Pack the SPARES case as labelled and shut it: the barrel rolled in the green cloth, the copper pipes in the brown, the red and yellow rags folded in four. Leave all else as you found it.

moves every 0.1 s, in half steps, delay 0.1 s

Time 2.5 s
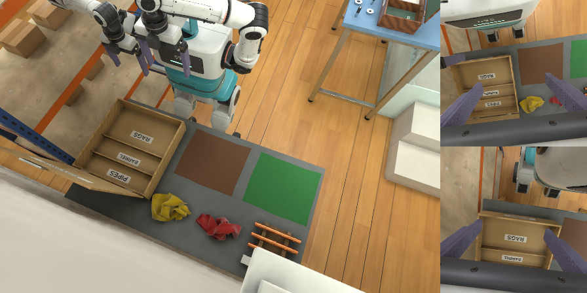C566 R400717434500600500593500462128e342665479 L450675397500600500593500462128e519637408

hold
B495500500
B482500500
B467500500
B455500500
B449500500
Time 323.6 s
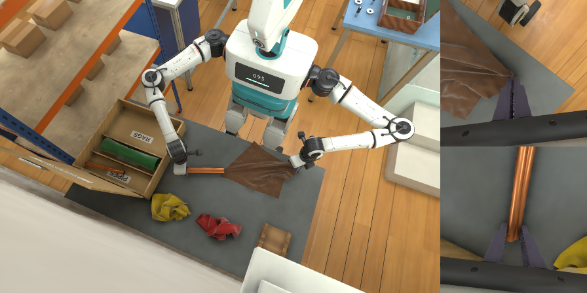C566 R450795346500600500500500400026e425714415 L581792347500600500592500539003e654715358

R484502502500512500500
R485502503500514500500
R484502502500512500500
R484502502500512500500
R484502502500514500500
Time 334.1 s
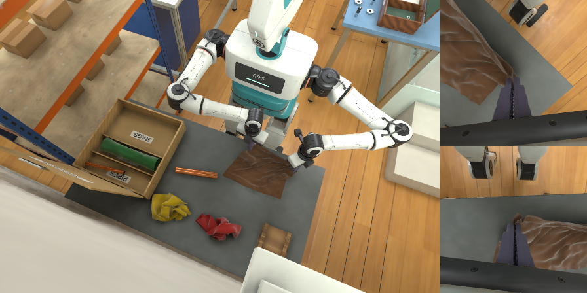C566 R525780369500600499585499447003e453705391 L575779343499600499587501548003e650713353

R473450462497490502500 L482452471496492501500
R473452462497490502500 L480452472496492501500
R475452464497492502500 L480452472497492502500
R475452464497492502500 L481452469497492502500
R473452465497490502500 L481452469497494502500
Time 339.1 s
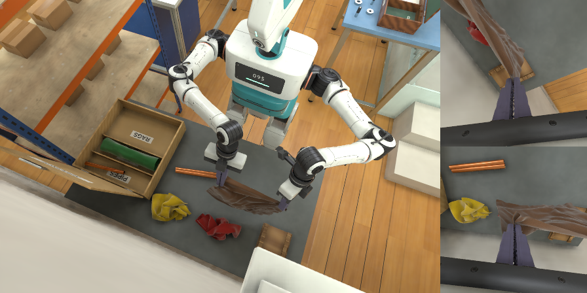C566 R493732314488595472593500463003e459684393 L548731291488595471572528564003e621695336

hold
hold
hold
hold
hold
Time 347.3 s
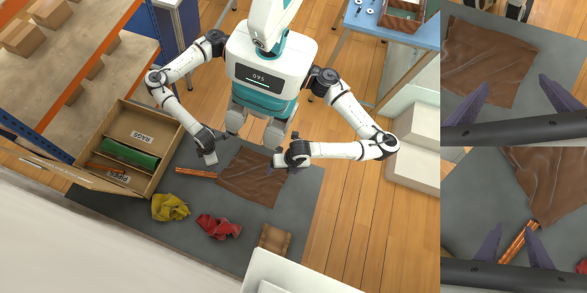C566 R480780351504600503528501404045e431707408 L557766335497600504600503500111e633709340

R455498478498536504500 L480480485496528505509e487492492
R453500479500534503500 L480480485496528505500e485496493
R454498476500534503500 L480480485498528504508
R454498476498536504500 L481480487498530504500
R458496478497534502500 L480480489499528506500
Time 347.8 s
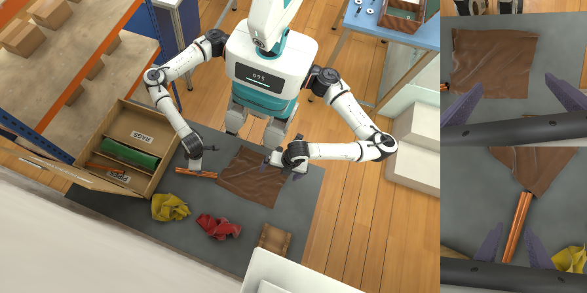C566 R468779345501600501494501400045e429706409 L552761331494600503596507472128e630707338

R474498487498520501500 L488488494498516504500
hold
L499500498500500500500
hold
hold
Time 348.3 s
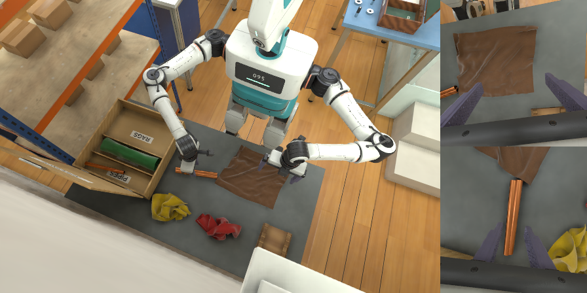C566 R463779343500600500482500402045e429706410 L549759330492600504592509462128e628706337

R500516500500498500497
R498534501
R498542501500498500500
R498538501
R500538503498498501500
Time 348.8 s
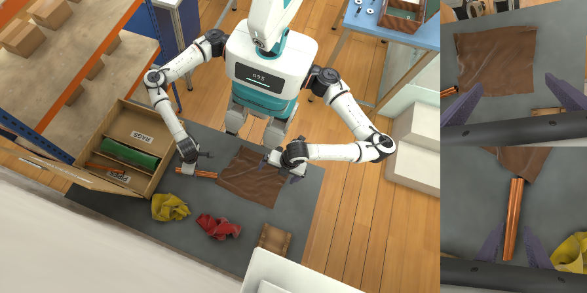C566 R463786343500600500483500401042e429709410 L549759330492600504592509462128e628706337

R498538501
R497538502500498500500
R498536501
R501522502500498500500
R500508500
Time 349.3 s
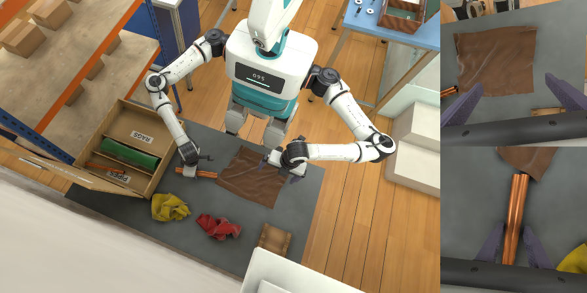C566 R462796344500600500485500401042e429714410 L549759330492600504592509462128e628706337

hold
R500500500500500500496
R500498500
hold
hold
R500500500500500500496
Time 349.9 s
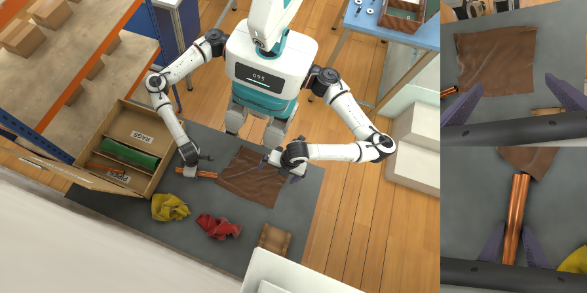C566 R462796343500600500485500401038e429715410 L549759330492600504592509462128e628706337

hold
R500500500500500500496
hold
R500500500500500500496
hold
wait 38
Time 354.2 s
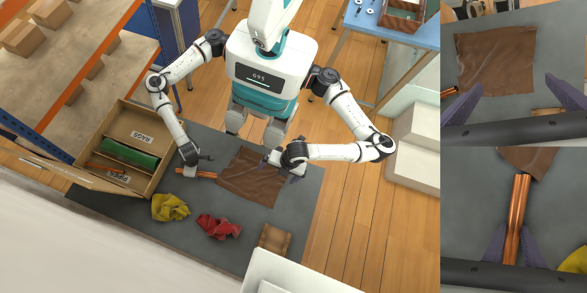C566 R462796344500600500485500401030e429714410 L549759330492600504592509462128e628706337

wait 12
R496498501
R491496501
R490496500
R493492500
R496484501
R498476501
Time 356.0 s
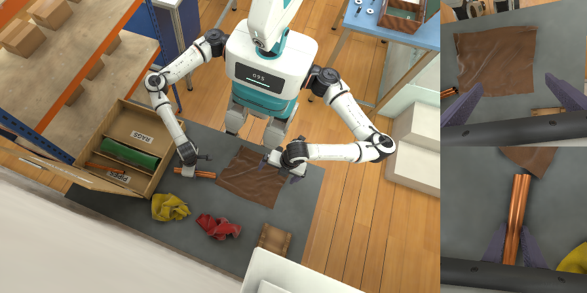C566 R461795344500600500485500401029e429714410 L549759330492600504592509462128e628706337

R500472500
R500472500
R500470500
R501472502
R501484502
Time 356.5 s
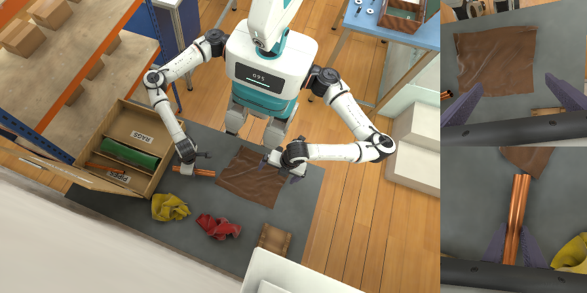C566 R460788344500600500485500401029e428711411 L549759330492600504592509462128e628706337

hold
hold
hold
R500498500
hold
hold
R500498500500500500506
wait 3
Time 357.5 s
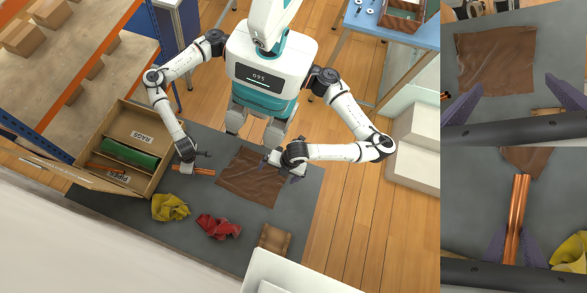C566 R460786344500600500485500401029e428710411 L549759330492600504592509462128e628706337

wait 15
R524500500500502500500 L523502501501504504500
R552500500500504500500 L546506502501510509500
R564498501500506500500 L556508502501512512500
R560496502500506500500 L553508502502512513500
R558498503500506500500e521490478 L550506501502510513500
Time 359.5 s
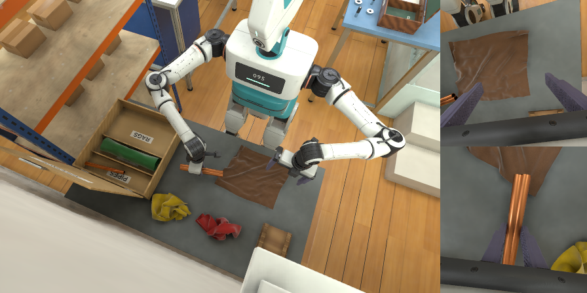C566 R471786344500600500482500402029e431710408 L559760330485599505588515456128e638708343

R560498502 L553506502503510510500
R560498502500504500500 L554506503503512510500
R558498503499506498500 L553506502503512510500
R560498502499506498500 L553506502503510510500
R560498502500504500500 L552506500503510510500
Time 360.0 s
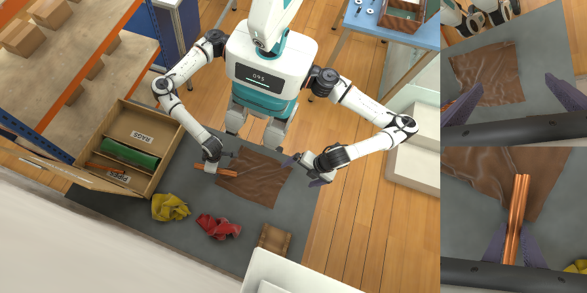C566 R487786344500600500477500403029e437709401 L573762330475596509581526447128e654709357

R560500502500504500500 L553506502501510512500
R560500502500506500500 L548506502500510510500
R557502501 L531504502501506504500
R552504500499504498500
R550506499499504498500
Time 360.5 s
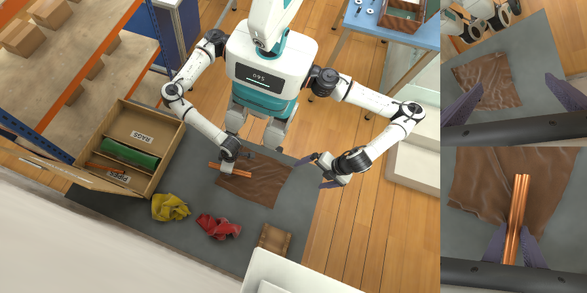C566 R503786344499600500473500404029e447710395 L584763330468594512574533442128e663708370

R552504500500504500500 L500500500500500500500
R552504500500504500500 L500500500
R552506500500506500500
R550506499
R553506499499504498500
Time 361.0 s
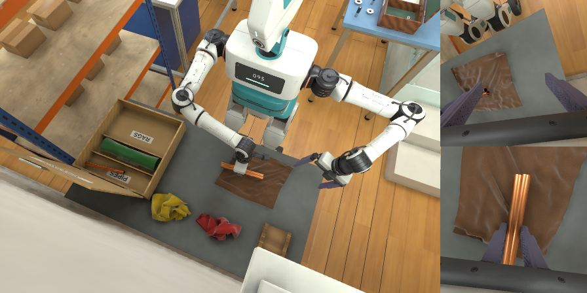C566 R517788344499600500468500405029e457711389 L584763330468594512574533442128e663708370

R553506499499504498500
R552506500500504500500
R552506500500504500500
R547504501499504498500
R529502499
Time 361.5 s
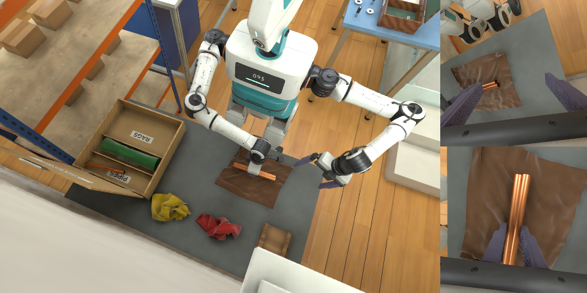C566 R532790344500600500465500406029e469713386 L584763330468594512574533442128e663708370

R509500499500502500500
hold
hold
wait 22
R500504503
R501512504
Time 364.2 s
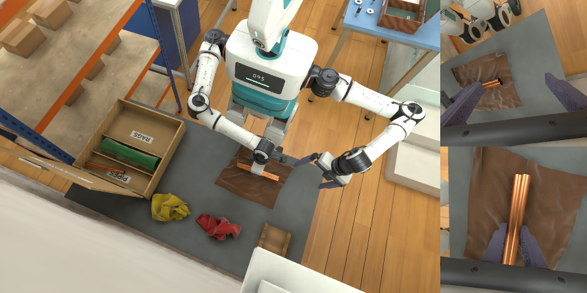C566 R534790344500600500463500407029e472713385 L584763330468594512574533442128e663708370

R501514504500502500500
R502514506
R502514506500502500500
R501512504500502500510
R500506503500502500505
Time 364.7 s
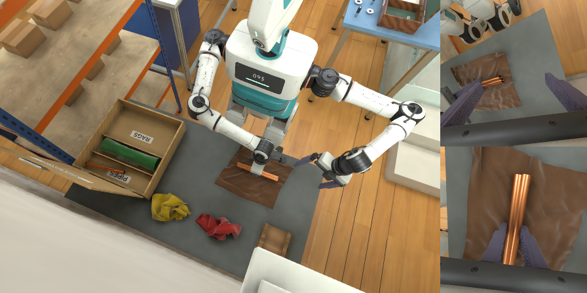C566 R534794345500600500462500407029e472715385 L584763330468594512574533442128e663708370

hold
R500500500
hold
hold
R500500500500500500503
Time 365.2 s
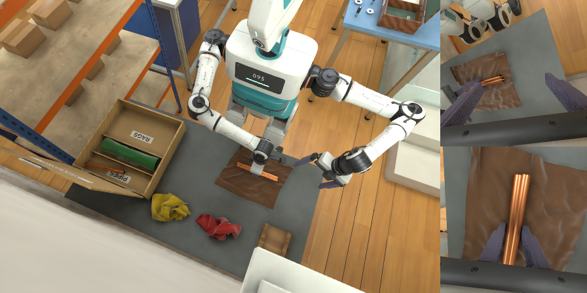C566 R534795345500600500461500408034e472716385 L584763330468594512574533442128e663708370

hold
hold
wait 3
R500498500
R500484500
R500466500
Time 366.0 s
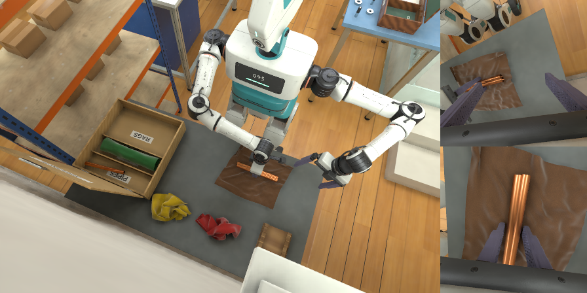C566 R534795345500600500461500408037e472716385 L584763330468594512574533442128e663708370

R500460500
R500464500
R500478500
hold
hold
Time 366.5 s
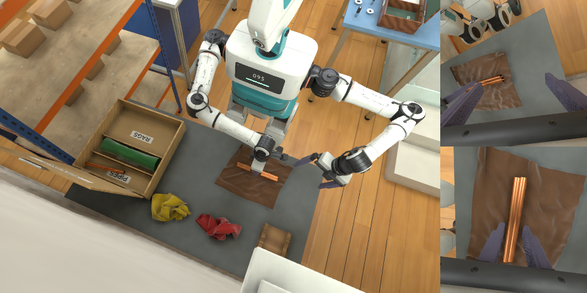C566 R534786345500600500461500408037e471711385 L584763330468594512574533442128e663708370

R500500500
R498496501
R485476503
R472454505
R465444505
R464446508500500500496
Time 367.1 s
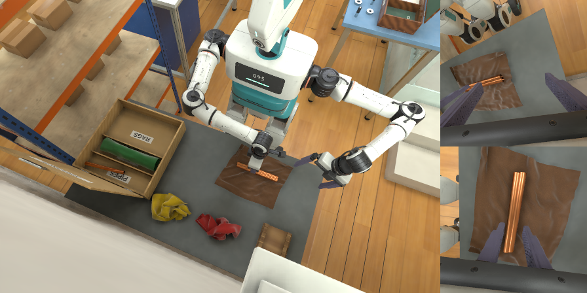C566 R530779346500600500461500408037e468708386 L584763330468594512574533442128e663708370

R455458512
R446470517498504501500
R439478518497506502500
R439478518497504502497
R439476518498504501500
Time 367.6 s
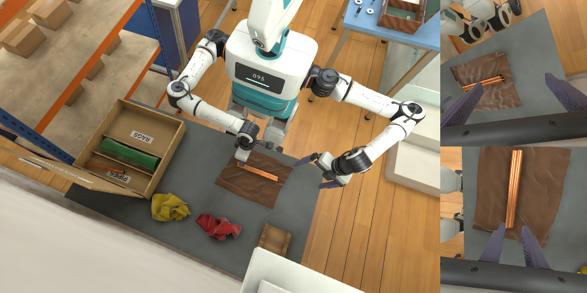C566 R516770350499600497459497409030e454702391 L584763330468594512574533442128e663708370

R439478518498506501500
R439478518498506501500
R439478518497504502500
R439478518497504502500
R439478518498504501500
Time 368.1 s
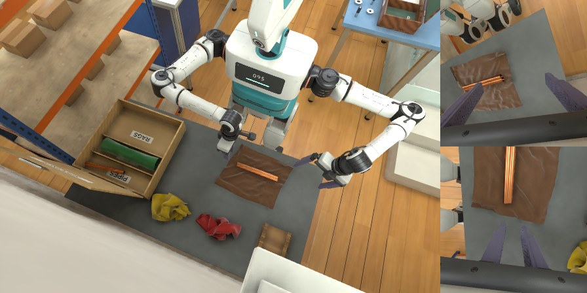C566 R500764356498600494455494411030e440699400 L584763330468594512574533442128e663708370

R439476518498506501500
R444478518497506502500
R465488510
R488496504
hold
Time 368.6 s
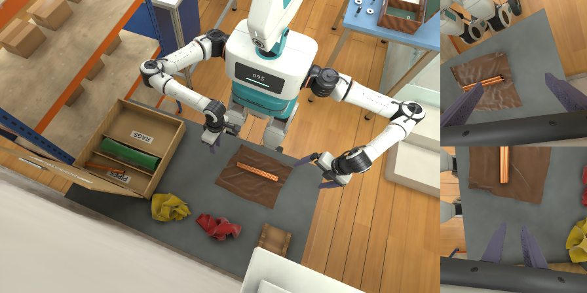C566 R487759360497600491452491413030e429697411 L584763330468594512574533442128e663708370

hold
hold
B500500495
B500500486
B499500476
B498500467
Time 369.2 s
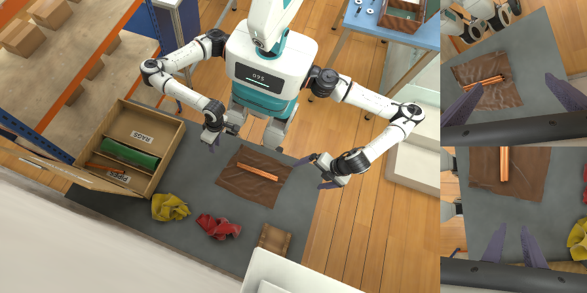C566 R485759361496600492450491414030e429697413 L582763330468594513573533440128e662708367

B498500458
R498500501 L497500500 B499500450
B498500443
B498500436
B498500431
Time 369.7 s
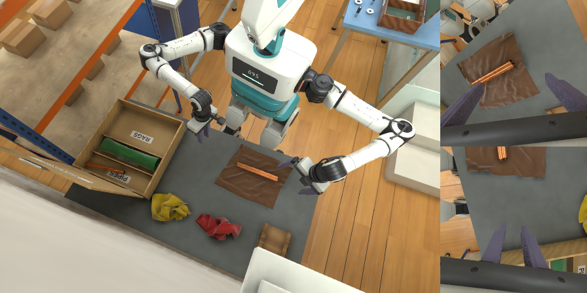C566 R472759373495600493436491424030e425697434 L562763326471594518562533429128e647708350

L500500500500502500500 B497500427
B497500423
B497501421
B497501420
R500500500 L500500500 B497500421
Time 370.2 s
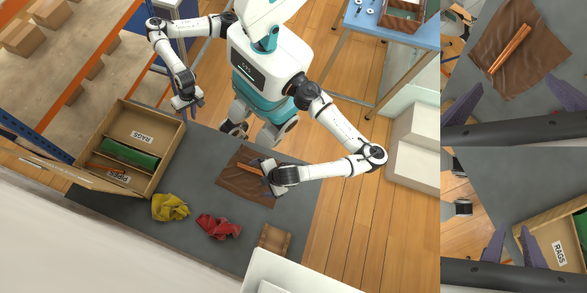C566 R456759399493600494417491445030e428697470 L529763328478594526539533414128e616708326

B498500423
B498500426
B497500429
B497500435
B498500441
